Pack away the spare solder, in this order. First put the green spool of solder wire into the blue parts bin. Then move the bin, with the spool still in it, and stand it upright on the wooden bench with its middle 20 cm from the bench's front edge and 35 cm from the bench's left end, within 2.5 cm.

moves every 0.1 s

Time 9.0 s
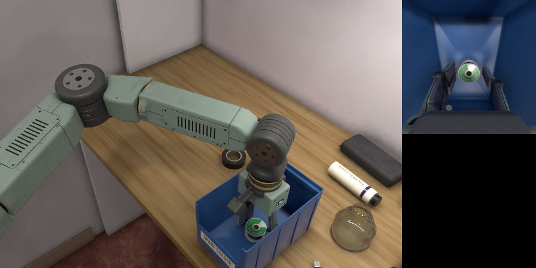C542 R530672370500600500565500424058e446611402

R500457500500500500477
R501451500
R502451498
R507453492
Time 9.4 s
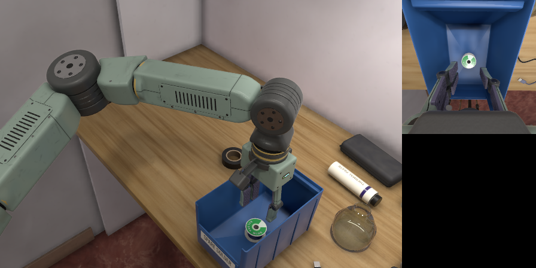C542 R531652370500600500565500424043e446602399

R513459484
R519474477
R521491474
R519501478
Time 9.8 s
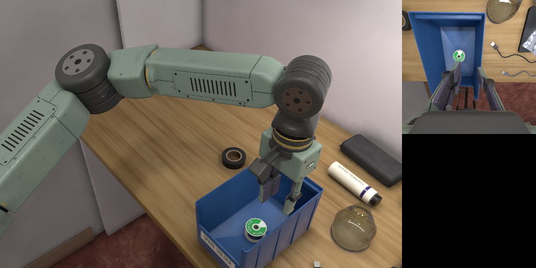C542 R538641362499600500565500424035e455597392

R513503484
R507503492
hold
hold
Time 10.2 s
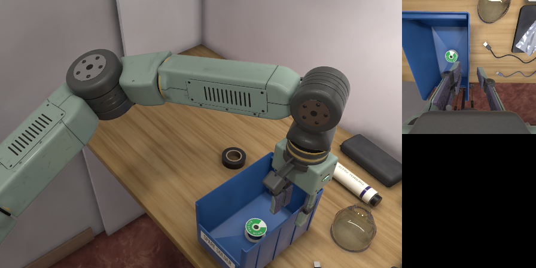C542 R541642357499600500565500424035e459597389

hold
R500508500
R500516500
R500523500
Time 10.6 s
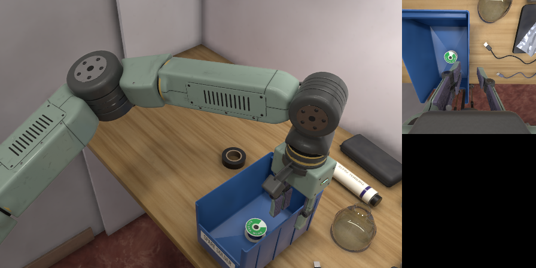C542 R542645357500600500565500424035e459599390

R499524500500501500466
R499520501
R500515501
R500508500
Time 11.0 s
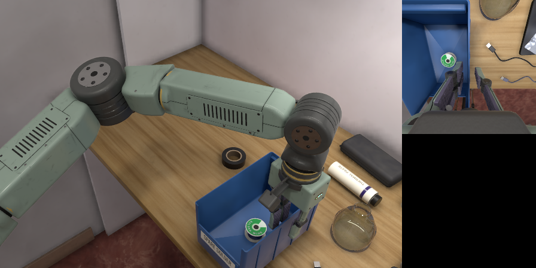C542 R541653358500600500564500423025e459603391

hold
hold
hold
hold
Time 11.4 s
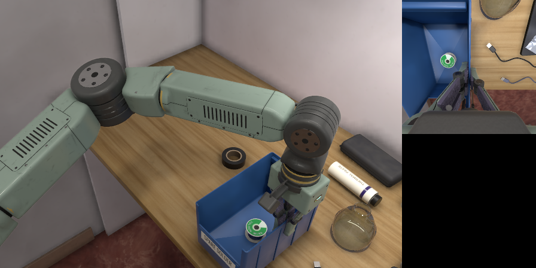C542 R541654357500600500564500423003e458603392

hold
hold
R500498500
R500492500
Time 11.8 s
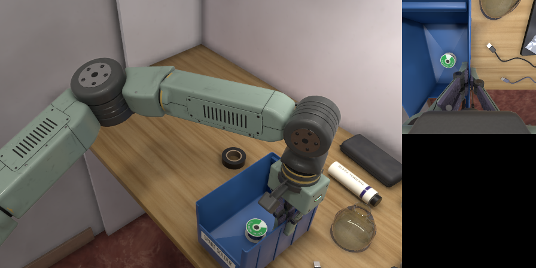C542 R541654357500600500564500423002e458603392

R500485500
R500478500
R500474500
R500476500
